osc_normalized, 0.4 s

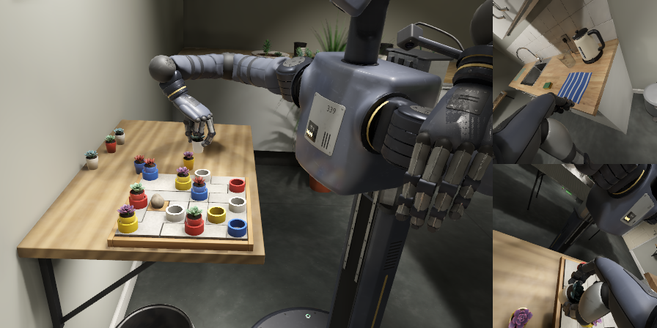R 327 -309 990, 0 -1 -100, -76 65 0, 29, tips 15 22 124, 24 66 125, 6 67 126, -10 42 59, -22 41 54. L 230 398 1190, 0 0 -100, -87 -50 0, 96, tips 15 12 123, 21 -106 124, 4 -106 125, -13 -107 122, -28 -104 102. Camera 591 691 1410, -35 -83 -43, -93 36 6

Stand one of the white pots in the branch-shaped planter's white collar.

[-0.003, 0.306, -0.155, 0.001, -0.009, 0.002, 0.69, 0.000, 0.000, 0.000, 0.000, 0.000, 0.000, 0.000, 0.000, 0.000, 0.000, 0.000, 0.000, 0.000, 0.000, 0.000, 0.000, 0.000, 0.000, 0.000, 0.000, 0.000, -1.00, 0.000, 0.000, 0.000, 0.000, 0.000, 0.000, 0.000, 0.000, 0.000, 0.000, 0.000, 0.000, 0.000, 0.000, 0.000]
